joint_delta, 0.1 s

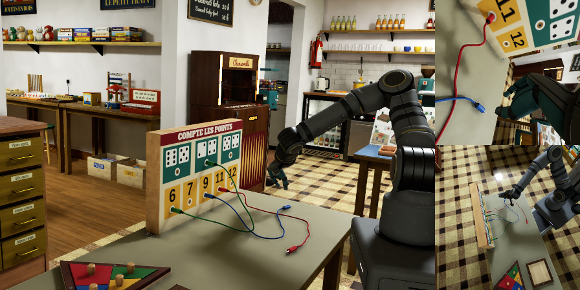R joints 93 46 69 120 73 -63 -107, 369 -321 85, -32 -30 -90, 68 -73 0, 15, tips 12 20 105, 13 59 105, 5 36 62. Torso joints 484. Base. Camera 344 946 457, 18 -96 -19, -98 -20 4

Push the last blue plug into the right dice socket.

R493503438552374511491501t500500500i500500500m500500500 B500500500
